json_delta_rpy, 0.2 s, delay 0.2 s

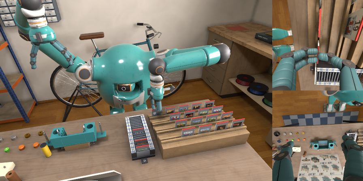R 311 -310 324, 0 0 -100, 0 100 0, 126, tips 0 -75 146, 12 74 147, -12 74 147. L 391 106 53, 0 0 -100, 100 -1 0, 0, tips 0 9 128, 12 -7 130, -12 -7 130. Base. Camera 1010 -64 598, -83 11 -55, 17 98 -6

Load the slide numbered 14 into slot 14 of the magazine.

{"left": {"position": {"x": 9.4, "y": -6.6, "z": 26.4}, "thumb": {"thumb_x": 0.0, "thumb_y": -1.1, "thumb_z": 0.1}, "index": {"index_x": 0.0, "index_y": 1.4, "index_z": 0.4}}}
